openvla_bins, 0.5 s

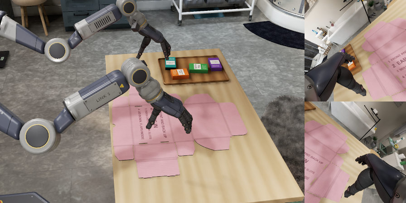R 49 75 1139, -8 80 60, 99 -1 14, 96, tips 15 -12 123, 21 106 124, 4 106 125, -13 107 122, -28 104 102. L 2 -183 1474, -8 79 60, -99 1 -14, 96, tips 15 12 123, 21 -106 124, 4 -106 125, -13 -107 122, -28 -104 102. Base. Camera 1783, 1 -79 -61

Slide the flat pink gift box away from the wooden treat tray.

128 157 151 128 128 128 255 128 128 128 128 128 128 128 128 128 128 128 128 128 128 128 128 158 151 128 128 128 255 128 128 128 128 128 128 128 128 128 128 128 128 128 128 128 128 128 128
